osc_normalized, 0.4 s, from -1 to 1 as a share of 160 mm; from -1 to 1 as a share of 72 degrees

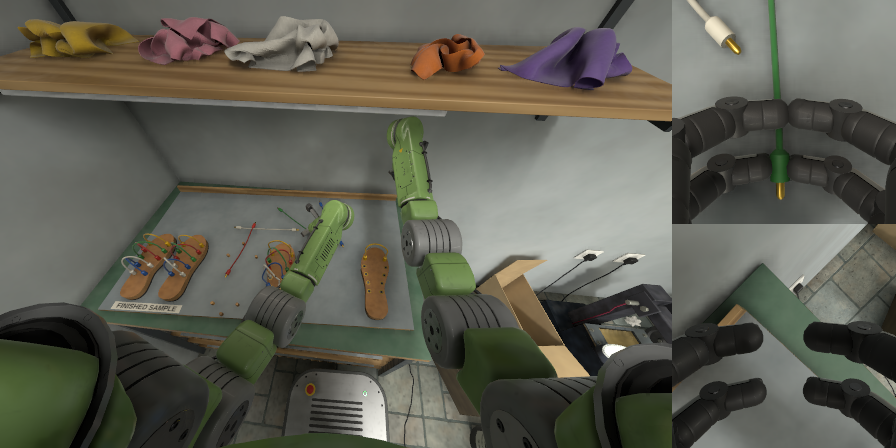R 750 -219 179, 29 -30 -91, -72 -70 0, 21, tips 19 -18 131, 18 19 131, -18 19 130, -18 -19 130. L 617 125 22, 35 39 -85, 75 -66 0, 0, tips 19 8 130, 18 -5 130, -18 -14 130, -18 10 130. Base. Camera 110 5 727, 62 4 -78, 6 -100 0

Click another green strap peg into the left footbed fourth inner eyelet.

[0.000, 0.000, 0.000, 0.000, 0.000, 0.000, 0.67, 0.000, 0.000, 0.000, 0.000, 0.000, 0.000, 0.000, 0.000, 0.000, 0.000, 0.000, 0.000, 0.000, 0.000, 0.000, 0.000, 0.000, 0.000, 0.65, 0.000, 0.079, 0.011, 0.000, -0.103, 0.016, 0.000, -0.049, 0.016, 0.000, 0.078, 0.014, 0.000, 0.000, 0.000]
